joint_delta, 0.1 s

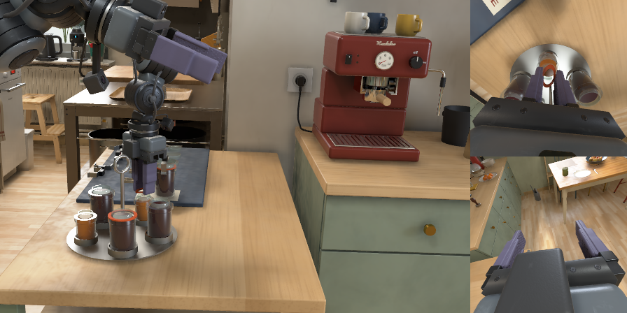R joints -8 22 -6 134 10 -59 16, 526 -291 1227, 93 -9 -36, -10 -100 1, 94. L joints 64 37 -106 98 -60 -25 17, 372 181 894, 0 -1 -100, 76 -65 0, 23. Torso joints 607. Base. Camera 544 -961 1302, 3 96 -28, 100 -1 4

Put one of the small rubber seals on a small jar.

L495500498494507499493498 B500500500
